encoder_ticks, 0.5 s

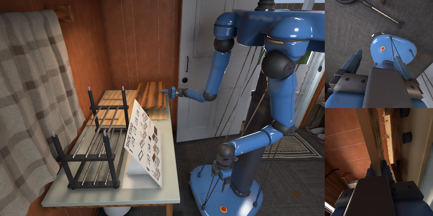R joints 76 3 73 97 -67 -15, 387 -606 870, 98 -18 2, 2 1 -100, 21. L joints 6 -32 115 0 -83 0, 233 230 713, 0 0 -100, 10 -100 0, 94. Torso joints 675. Base. Camera 650 805 1549, -17 -85 -50, -98 19 -1
2912,2088,2877,3156,1291,1880,21,2113,1689,3353,2047,1100,2047,94,675,0,0,2048

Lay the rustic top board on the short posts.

2811,2000,3193,3083,1399,2105,0,2119,1688,3352,2049,1103,2041,94,676,0,0,2048
